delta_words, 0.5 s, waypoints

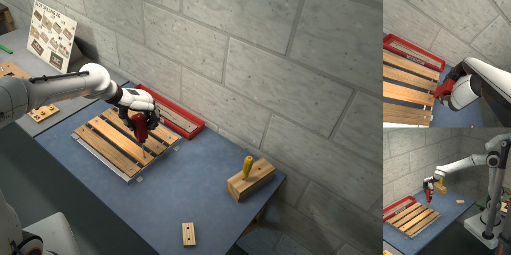R -178 786 801, 0 100 -1, 81 1 59, 36, tips 21 40 176, 30 96 179, 6 97 178, -18 89 173, -39 93 155. Base. Camera 1875, 2 71 71, 100 -2 0

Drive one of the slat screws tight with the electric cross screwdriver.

R down 12 near 1 tipaway 0 close 15t504534488i499476493m501489497l500500500
